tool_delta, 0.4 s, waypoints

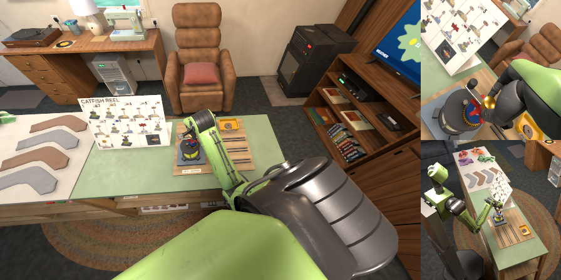R -88 556 405, 0 100 0, -46 0 89, 13, tips 15 28 124, 15 66 126, 7 45 63, -10 42 56. Base. Head -31 56. Camera 759, 0 83 56, 100 0 0

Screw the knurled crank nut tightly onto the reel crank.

R500497500500500500516t500486500i500514499m500499505r500499504 B500500500 E500500
